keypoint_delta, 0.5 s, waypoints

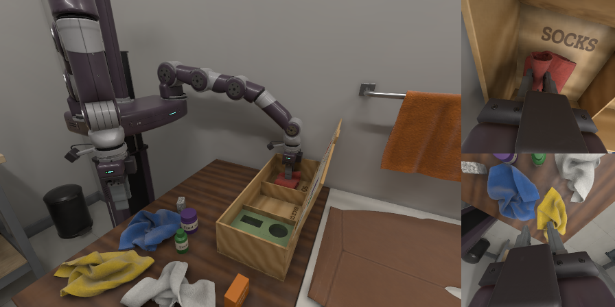R -281 341 471, 0 100 0, 27 0 -96, 36. L 256 481 842, 4 100 6, -46 7 -89, 24. Base. Camera 532, 0 41 91, 100 1 0

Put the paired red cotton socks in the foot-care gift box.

L502487505499500495503500503 B500500500
